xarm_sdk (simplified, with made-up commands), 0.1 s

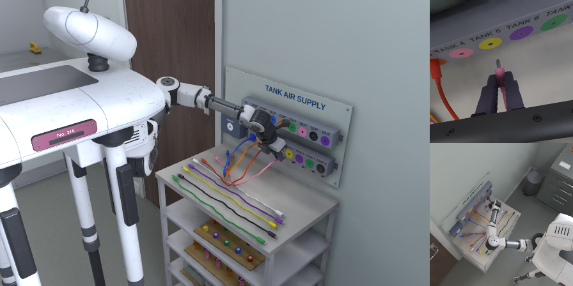R 812 -109 154, 52 -4 -85, -8 -100 0, 12. Base. Camera -256 -932 924, 59 66 -47, 75 -66 0
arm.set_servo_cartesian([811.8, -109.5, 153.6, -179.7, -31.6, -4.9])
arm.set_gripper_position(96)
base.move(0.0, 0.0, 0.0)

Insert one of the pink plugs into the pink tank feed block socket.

arm.set_servo_cartesian([821.9, -83.3, 152.6, -179.7, -31.6, -0.9])
arm.set_gripper_position(3)
base.move(0.1, 0.0, 0.0)
